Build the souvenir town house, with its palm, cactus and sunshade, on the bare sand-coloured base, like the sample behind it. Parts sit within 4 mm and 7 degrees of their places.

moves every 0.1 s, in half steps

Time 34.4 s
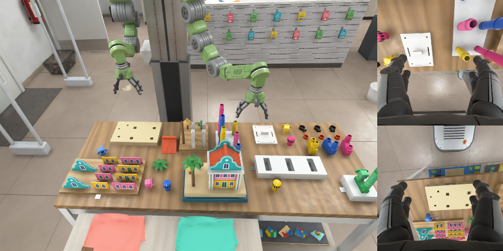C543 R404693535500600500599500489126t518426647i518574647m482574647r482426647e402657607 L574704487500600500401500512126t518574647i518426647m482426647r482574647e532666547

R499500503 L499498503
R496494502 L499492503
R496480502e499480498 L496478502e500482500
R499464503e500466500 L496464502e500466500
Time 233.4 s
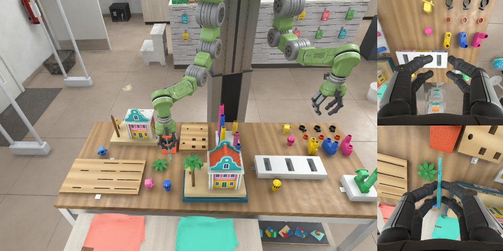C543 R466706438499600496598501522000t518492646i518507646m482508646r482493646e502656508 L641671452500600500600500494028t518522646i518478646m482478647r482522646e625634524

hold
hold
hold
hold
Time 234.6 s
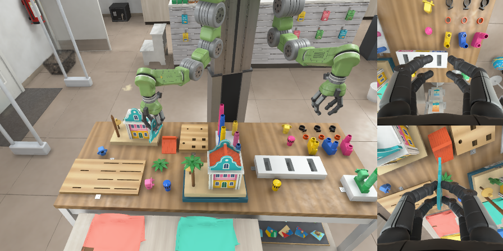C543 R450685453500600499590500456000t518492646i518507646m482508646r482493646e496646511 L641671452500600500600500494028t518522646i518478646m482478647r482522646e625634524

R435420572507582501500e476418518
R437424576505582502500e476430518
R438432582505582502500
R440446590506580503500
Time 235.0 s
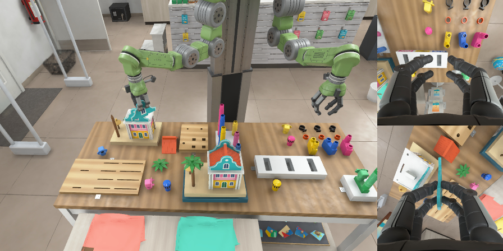C543 R437670467500600502554502416000t518492646i518507646m482508646r482493646e490631516 L641671452500600500600500494028t518522646i518478646m482478647r482522646e625634524

R445470599506572503500
R453496606506562503500
R466532605504548503500
R480562597504532503500
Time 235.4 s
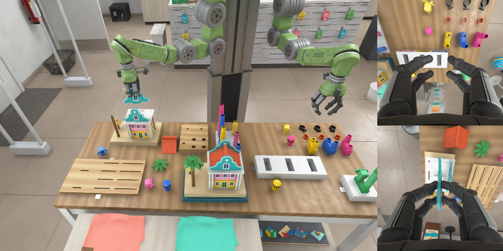C543 R425668492501600506501506400000t518492646i518507646m482508646r482493646e488631524 L641671452500600499600500494028t518522646i518478646m482478647r482522646e625634524

R491586576504516503500e517562532
R497592552501508502500
R500568525e514538513
R502538508e509512504
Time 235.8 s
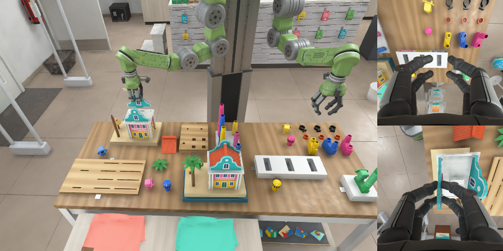C543 R424686504501600507492507401000t518492646i518507646m482508646r482493646e491643529 L641671452500600499600500494028t518522646i518478646m482478647r482522646e625634524

R503518501
hold
hold
R502496504
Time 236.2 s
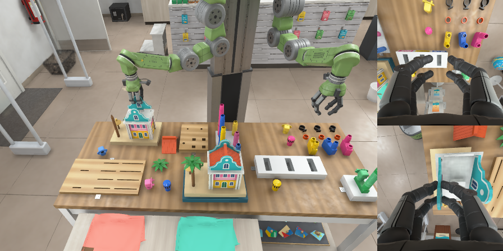C543 R424689503500600507492507401000t518492646i518507646m482508646r482493646e492644529 L641671452500600499600500494028t518522646i518478646m482478647r482522646e625634524

hold
R504500503
R505502502
R503506501498502501500
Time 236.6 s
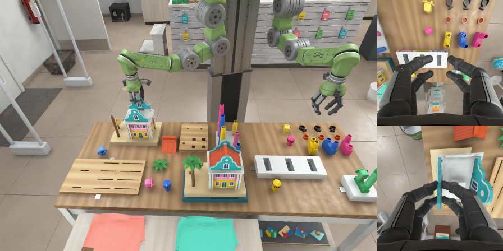C543 R424689503500600507492507401000t518492646i518507646m482508646r482493646e492644530 L641671452500600499600500494028t518522646i518478646m482478647r482522646e625634524

R501512502
R502514504
R502512504
R501508502
